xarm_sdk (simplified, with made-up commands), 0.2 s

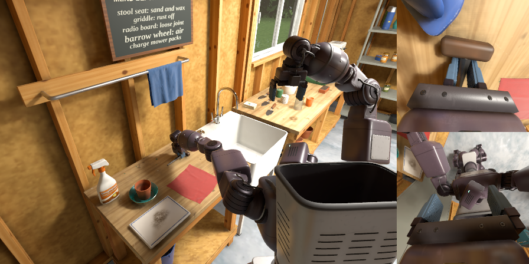R 313 58 1535, -1 0 -100, 0 -100 0, 94. L 795 482 897, 14 -14 -98, -70 -71 0, 22. Camera -464 423 1878, 84 -4 -53, -5 -100 0
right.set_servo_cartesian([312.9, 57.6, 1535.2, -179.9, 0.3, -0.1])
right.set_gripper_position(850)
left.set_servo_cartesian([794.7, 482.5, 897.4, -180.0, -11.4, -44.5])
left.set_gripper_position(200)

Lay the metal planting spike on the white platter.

right.set_servo_cartesian([313.1, 57.4, 1535.0, -179.9, 0.3, -0.1])
left.set_servo_cartesian([794.7, 482.5, 899.4, -180.0, -11.3, -44.5])
left.set_gripper_position(2)
